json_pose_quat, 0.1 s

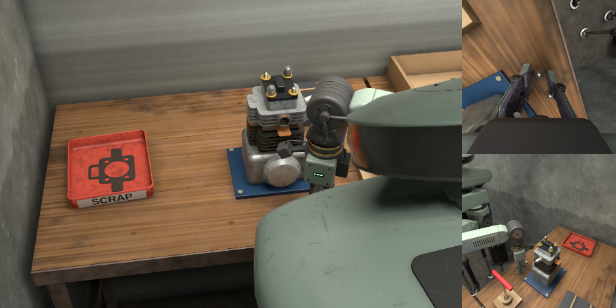R 576 -64 24, 0 0 -100, -83 55 0, 28. Base. Camera -133 288 846, 73 -19 -66, -26 -97 -2
{"arm": {"position": [0.576, -0.064, 0.024], "rotation": [0.000, 0.473, -0.881, -0.002], "gripper": 0.028}, "base": [0.000, 0.000, 0.000]}

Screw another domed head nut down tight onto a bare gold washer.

{"arm": {"position": [0.576, -0.064, 0.022], "rotation": [0.000, 0.472, -0.881, -0.002]}}
